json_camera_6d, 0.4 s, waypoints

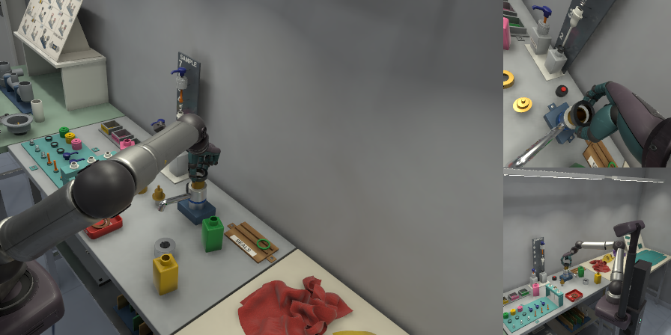R -159 14 1200, -13 82 55, 31 -50 81, 51, tips 15 12 124, 24 79 125, 6 78 125, -10 43 56, -22 42 51. Base. Camera 857, 13 -82 -55
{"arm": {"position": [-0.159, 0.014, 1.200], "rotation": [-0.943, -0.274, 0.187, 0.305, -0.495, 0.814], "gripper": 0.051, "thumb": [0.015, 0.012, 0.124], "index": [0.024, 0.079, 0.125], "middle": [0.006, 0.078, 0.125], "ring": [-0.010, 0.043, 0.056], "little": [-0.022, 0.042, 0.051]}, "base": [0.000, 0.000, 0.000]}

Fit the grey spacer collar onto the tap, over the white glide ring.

{"arm": {"position": [-0.157, 0.016, 1.204], "rotation": [-0.949, -0.233, 0.214, 0.305, -0.488, 0.818], "gripper": 0.037, "thumb": [0.016, 0.024, 0.123], "index": [0.024, 0.072, 0.124], "middle": [0.006, 0.072, 0.124], "ring": [-0.010, 0.043, 0.055], "little": [-0.021, 0.042, 0.051]}, "base": [0.000, 0.000, 0.000]}
